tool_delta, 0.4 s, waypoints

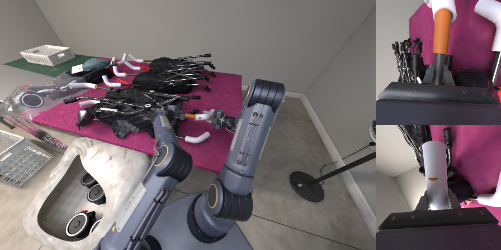R 112 561 591, -73 27 62, -1 92 -40, 40. L -51 556 603, 40 57 72, -15 81 -56, 19. Camera 1507, 0 74 67, 100 0 0

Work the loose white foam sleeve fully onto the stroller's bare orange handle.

R492497495533499494490 L496496508501499501491
